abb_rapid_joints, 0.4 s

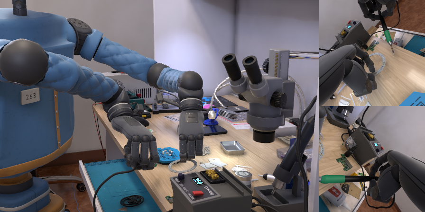R joints 104 16 -113 108 -133 101 -64, 552 -114 74, 12 -26 -96, 90 -37 22, 0, tips 16 35 106, 25 54 108, 6 44 69, -12 33 68. L joints 69 28 -63 88 -110 63 167, 592 66 42, 0 0 -100, -47 89 0, 0, tips 17 -35 108, 24 -52 110, 6 -44 70, -13 -41 62. Torso joints 253. Camera 1034 -947 483, -44 86 -25, 89 46 -1
T_ROB_R: MoveAbsJ [104.2,16.2,-113.3,108.3,-133.0,100.7,-63.6], vmax, fine, tool0;
T_ROB_R: g_MoveTo 0.0;
T_ROB_R: Set_thumb [16.1,34.9,106.4];
T_ROB_R: Set_index [24.6,54.5,108.0];
T_ROB_R: Set_middle [5.6,43.8,69.0];
T_ROB_R: Set_ring [-12.4,33.0,67.6];
T_ROB_L: MoveAbsJ [69.4,28.3,-63.1,87.9,-109.9,62.7,167.4], vmax, fine, tool0;
T_ROB_L: g_MoveTo 0.0;
T_ROB_L: Set_thumb [16.5,-35.0,107.8];
T_ROB_L: Set_index [24.4,-52.4,109.7];
T_ROB_L: Set_middle [5.6,-44.0,70.4];
T_ROB_L: Set_ring [-13.3,-40.9,62.5];
Set_torso [253.2];

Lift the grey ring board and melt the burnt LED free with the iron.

T_ROB_R: MoveAbsJ [104.1,15.8,-113.3,107.7,-133.0,100.5,-63.8], vmax, fine, tool0;
T_ROB_R: Set_thumb [20.3,49.5,99.1];
T_ROB_R: Set_index [23.7,40.8,98.5];
T_ROB_R: Set_middle [5.6,43.8,69.2];
T_ROB_R: Set_ring [-12.6,33.4,67.1];
T_ROB_L: MoveAbsJ [69.0,28.4,-63.2,87.9,-110.2,62.1,167.3], vmax, fine, tool0;
T_ROB_L: Set_thumb [19.1,-39.3,105.7];
T_ROB_L: Set_index [24.4,-48.0,106.8];
T_ROB_L: Set_middle [5.6,-44.1,70.5];
T_ROB_L: Set_ring [-13.4,-40.9,61.9];
